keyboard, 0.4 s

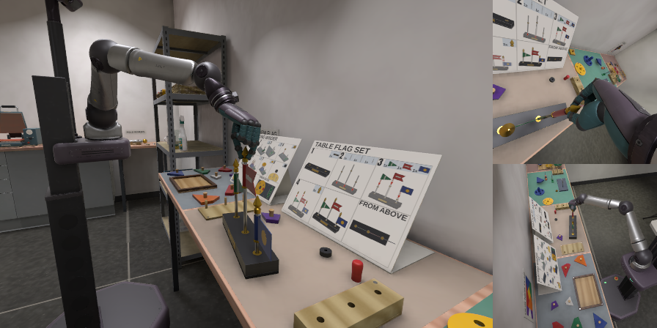R -2 96 628, -2 99 -10, 89 -3 -45, 1, tips 15 35 123, 16 56 125, 7 45 63, -10 42 56, -22 42 51. Base. Camera 353, 0 19 98, 100 0 0

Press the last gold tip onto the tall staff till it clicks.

> f8 x1
